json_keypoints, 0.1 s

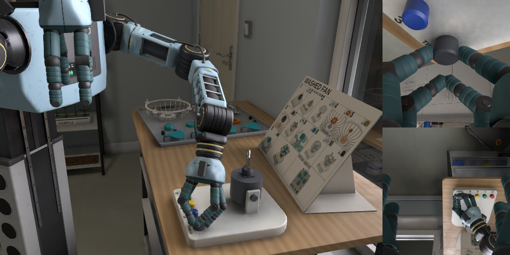R 343 -292 370, 0 0 -100, -57 82 0, 112, tips 19 -66 131, 19 66 131, -19 66 131, -19 -66 131. L 487 -126 56, 1 -51 -86, 100 5 -2, 20, tips 19 18 130, 19 -19 131, -19 -6 130, -19 4 130. Base. Camera 673 -687 483, -32 88 -34, 94 34 1
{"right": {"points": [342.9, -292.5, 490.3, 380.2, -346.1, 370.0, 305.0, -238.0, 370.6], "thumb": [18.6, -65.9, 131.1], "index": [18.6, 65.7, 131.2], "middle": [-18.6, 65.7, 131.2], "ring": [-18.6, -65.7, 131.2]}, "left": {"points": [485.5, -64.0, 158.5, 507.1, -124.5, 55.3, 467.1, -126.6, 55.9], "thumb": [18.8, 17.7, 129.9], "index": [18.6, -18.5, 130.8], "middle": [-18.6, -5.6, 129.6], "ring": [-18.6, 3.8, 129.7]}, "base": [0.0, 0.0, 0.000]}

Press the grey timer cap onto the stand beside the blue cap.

{"right": {"points": [342.8, -291.9, 490.4, 380.1, -345.8, 370.2, 304.9, -237.7, 370.6]}, "left": {"points": [484.9, -63.7, 150.8, 499.0, -124.6, 47.5, 473.8, -125.9, 47.9], "thumb": [18.8, -9.5, 115.4], "index": [18.6, 23.0, 103.1], "middle": [-18.6, 30.5, 100.0], "ring": [-18.6, -31.9, 99.8]}}
